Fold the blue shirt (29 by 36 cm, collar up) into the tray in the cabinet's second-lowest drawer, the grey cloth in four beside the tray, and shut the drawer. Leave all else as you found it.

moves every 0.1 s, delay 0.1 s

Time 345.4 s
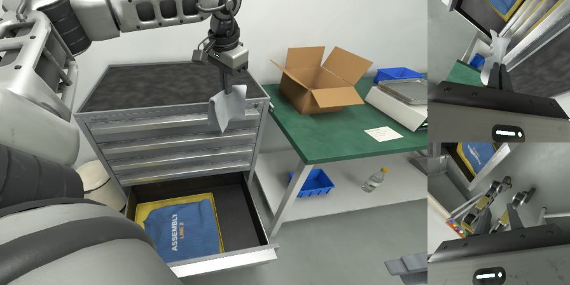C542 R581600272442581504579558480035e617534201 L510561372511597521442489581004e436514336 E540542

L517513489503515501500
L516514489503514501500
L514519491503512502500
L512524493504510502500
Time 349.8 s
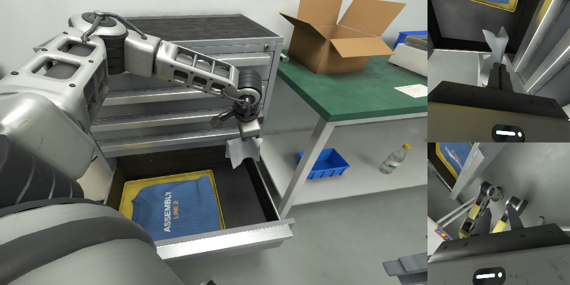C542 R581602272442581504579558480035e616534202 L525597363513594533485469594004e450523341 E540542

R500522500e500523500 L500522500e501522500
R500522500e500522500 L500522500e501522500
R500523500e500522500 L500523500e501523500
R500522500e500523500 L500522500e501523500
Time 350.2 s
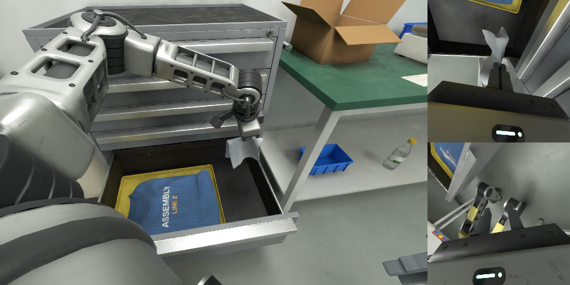C542 R581602272442581504579558480035e616535202 L525597363513594533485469594004e450524341 E540542

R500522500e500523500 L500522500e501523500
R500523500e500523500 L500523500e501523500
R500523500e500522500 L500523500e500523500
R500519500e500521499 L500519500e500521500
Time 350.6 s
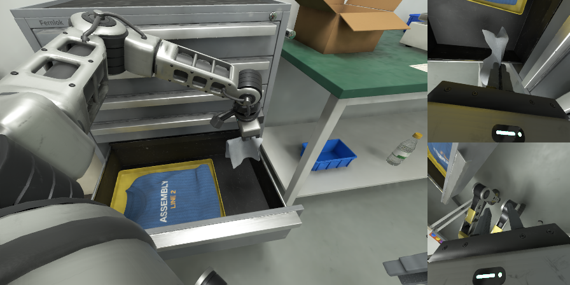C542 R581602272442581504579558480035e616535202 L525597363513594533485469594004e450524341 E540542

R500515500e500518499 L500514500e499518500
R500511500e500513499 L500511500e500514500
R500508500e500508500 L500508500e500509500
hold
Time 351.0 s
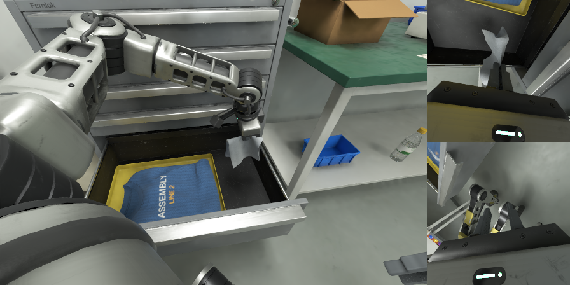C542 R581601272442581504579558480035e616534201 L525596363513594532485469594004e449523341 E540542

hold
hold
hold
L500503502501500501500
L499506504502500501500
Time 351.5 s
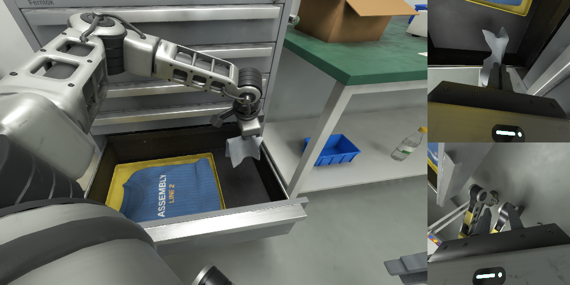C542 R581601272442581504579558480035e616534201 L525596363513594533485469594004e449523341 E540542

L499507505502500500500
L499508505503500500500
L499510506503500501500
L499511507503500501500
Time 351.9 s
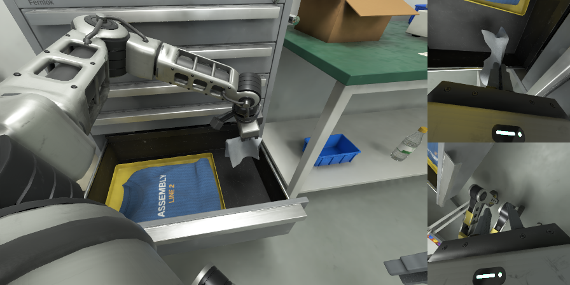C542 R581601272442581504579558480035e617534201 L525599366512593536485466593004e450524341 E540542

L499512508504500501500
L499513509505500501500
L499514510506500501500
L499515511506500501500
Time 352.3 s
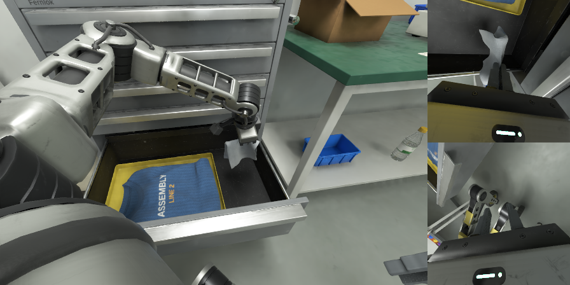C542 R581601272442581504579558480035e616534201 L524604369511591541486460591004e452526341 E540542

L498516511505500501500
L498515512504500500500
L498515512503500500500
L498515512
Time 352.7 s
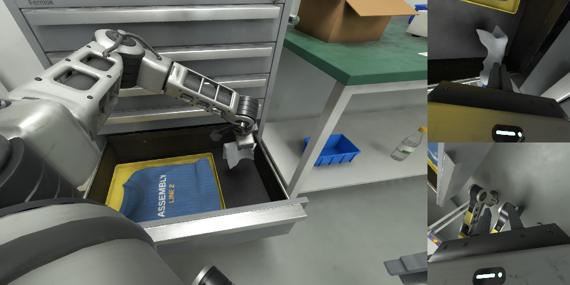C542 R581601272442581504579558480035e616534201 L524610374510587548486454587004e454530342 E540542

L498515513502500500500
L497514513
L498514512501500500500
L498514512501500500500
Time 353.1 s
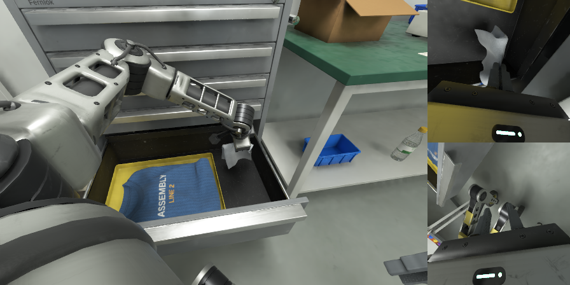C542 R581601272442581504579558480035e616534201 L523617380509586550486451586004e456533342 E540542

L498514511
L498514508
L500512498e505504500
L502510489498500500500e504501500
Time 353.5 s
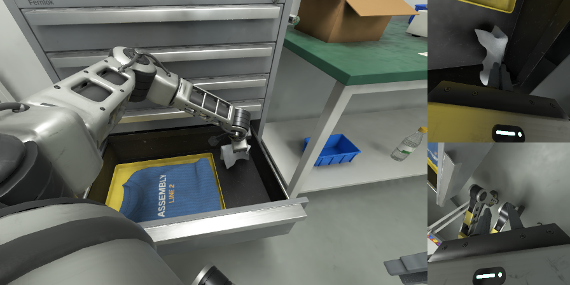C542 R581601272442581504579558480035e616534201 L522623384509586551486451586004e458537341 E540542

L503508484497500500500
L503508483497500500500
L503509481497500500500
L503507481497500499500
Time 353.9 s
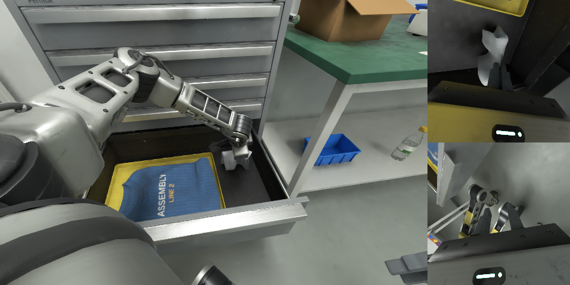C542 R581600272442581504579558480035e617534201 L523626378509587548486454587004e459537341 E540542

L503505481497500499500
L503504482497500500500
L504505481497500500500
L504505481497500499500
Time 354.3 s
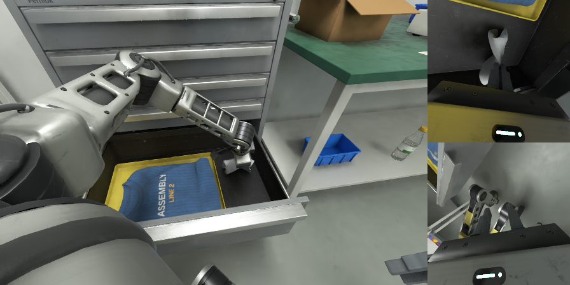C542 R581600272442581504579558480035e617534201 L524629370510589544486458589004e460538341 E540542

L503505480497500499500
L503505481497500499500
L504507482496500500500
L503509483496500500500
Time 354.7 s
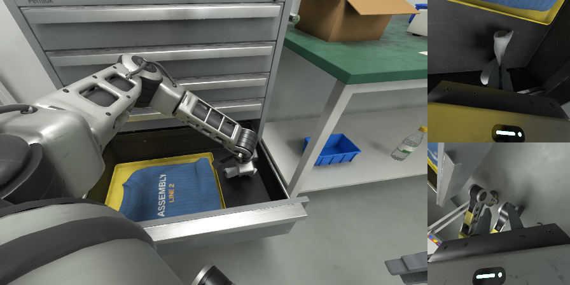C542 R581600272442581504579558480035e617534201 L525631361511591540485462591004e460540341 E540542

L502511483496500499500
L502512483495500499500e505505499
L503512484495500499500e506504499
L503513485495500499500
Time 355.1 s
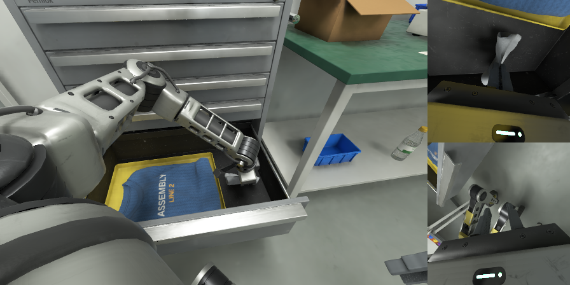C542 R581600272442581504579558480035e617534201 L527636354512593534485468594004e462542341 E540542

L502514485496500499500
L503514487496500499500
L502514488496500500500
L502513490497500500500
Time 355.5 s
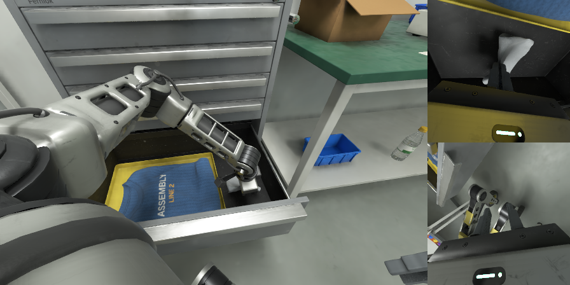C542 R581600272442581504579558480035e617534201 L528641348513595529485473595004e464546340 E540542

L502512490498500499500
L501511491498500499500
L501509493498500500500
L501508494498500500500
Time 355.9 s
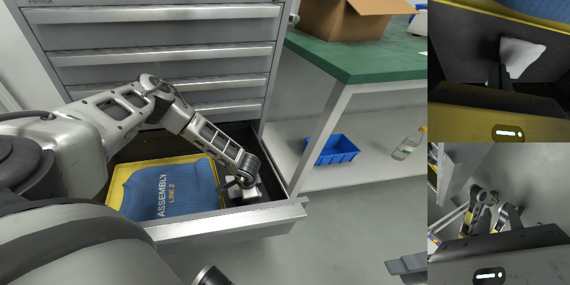C542 R581600272442581504579558480035e617534201 L528647343513596524484478596004e465549339 E540542

L501507495
L501505496499500500500
L500503498
L500501499
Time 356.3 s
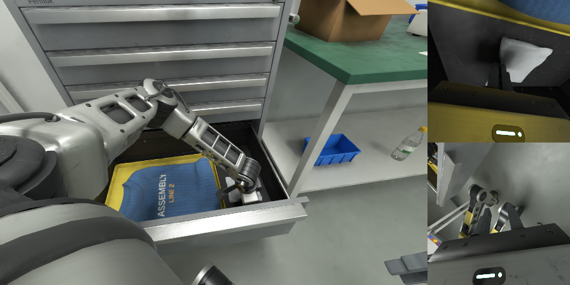C542 R581600272442581504579558480035e617534201 L529650341513597522484480597004e467551338 E540542

hold
hold
L500499500500500499511
L500499499500500499523
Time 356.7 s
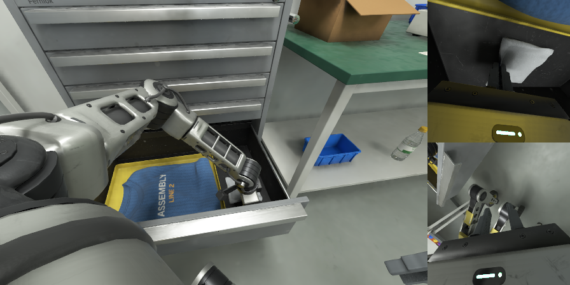C542 R581600272442581504579558480035e617534201 L529650341513597522484480597005e467551338 E540542

L500498499500500500500
L500498498500500501504
L501496498
L501493497
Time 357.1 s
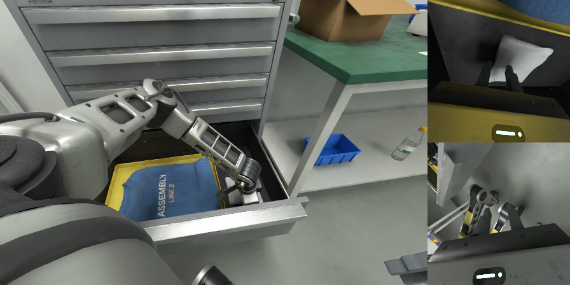C542 R581600272442581504579558480035e617534201 L529650340513597522484480597031e466551338 E540542

L500489498
L499485499
L499477499e495485504
L498471498e492480505
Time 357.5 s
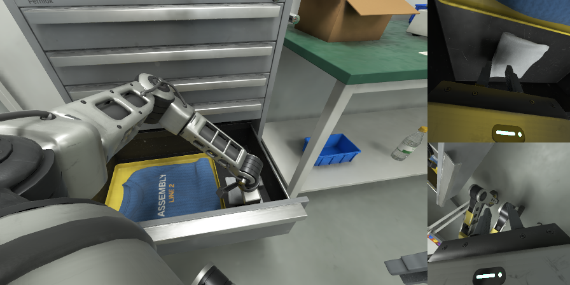C542 R581600272442581504579558480035e617534201 L529644339513597522484480597031e465549339 E540542

L497468497e491481504
L497469496e490482503
L497469495499500501500
L496469494499500502500
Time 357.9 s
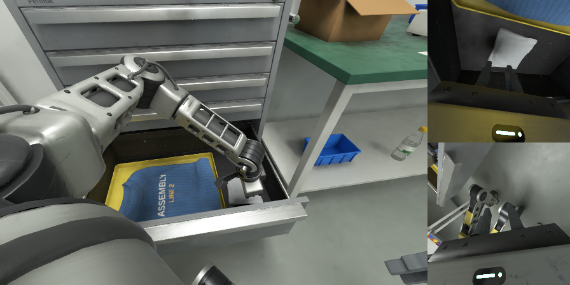C542 R581600272442581504579558480035e617534201 L528630338513597522484480597031e461540341 E540542

L496469494
L495469494500499502500
L495469494500499502500
L496469494499500502500
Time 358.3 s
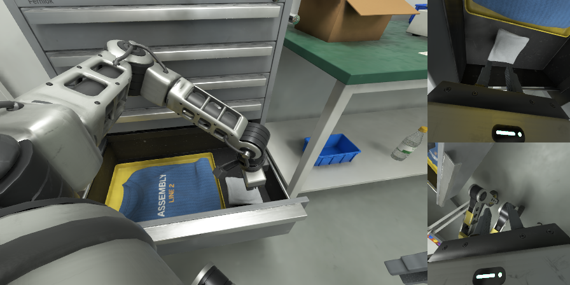C542 R581601272442581504579558480035e617534201 L526618336511597521484481597031e457533342 E540542

L496469494499500502500e497481499
L496470494500500502500e496483499
L496476495500499502500e497488499
L497483496
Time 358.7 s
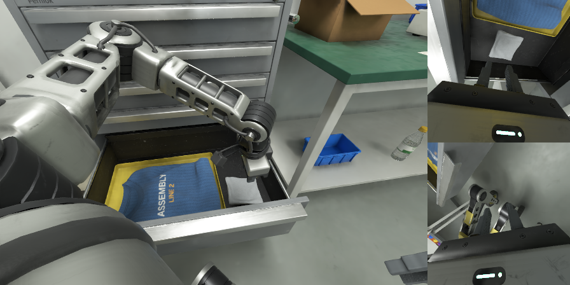C542 R581600272442581504579558480035e617534201 L524603333508597521484480597031e455526341 E540542

L499491498500500501500
hold
hold
L499499493501500501497
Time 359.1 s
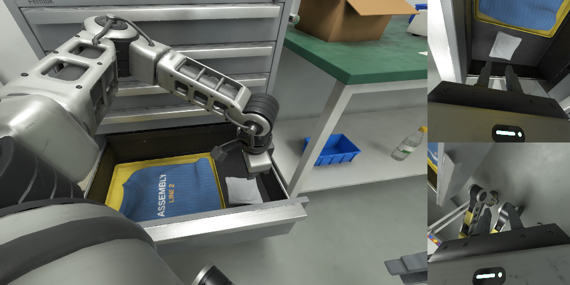C542 R581601272442581504579558480035e617534201 L523600332507598521484481597031e454524341 E540542

L498498484502500501491
L497497475503500502500
L496496468504499502495
L496495464504499503500
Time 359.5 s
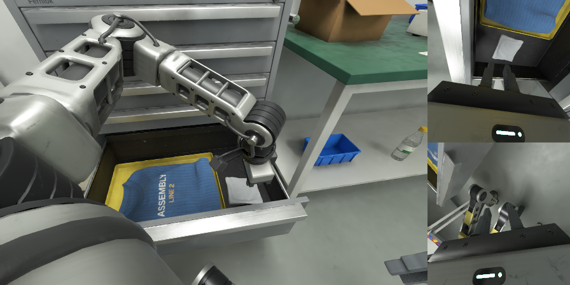C542 R581601272442581504579558480035e617534201 L522599324504597524485477596017e457523341 E540542

L496496464504499503495
L496497465504500503500e534495495
L495498465505500503497
L494501465505499504500
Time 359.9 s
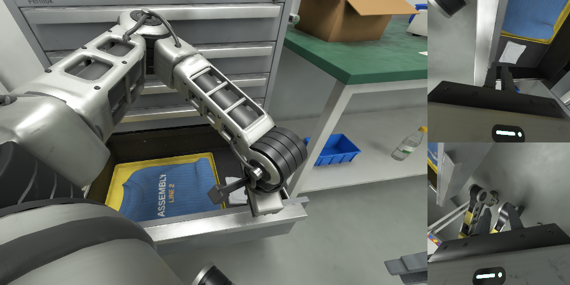C542 R581600272442581504579558480035e617534201 L520597308500595531485470594007e470522340 E540542

L494504466505498504500
L493508468506499504500
L493513473506499504500
L494522483505499503500
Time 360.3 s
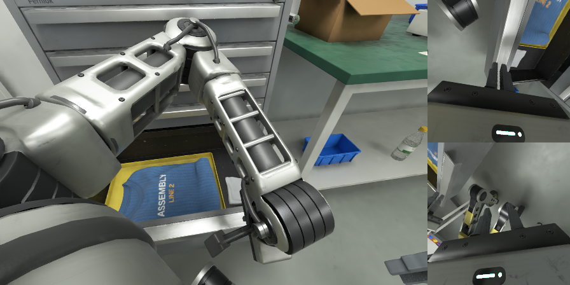C542 R581600272442581504579558480035e616534201 L517599294495592539486460591007e489524335 E540542

L495529492504500501503
L496527498503500500503
L497520499502500500500
L499510500501500500497
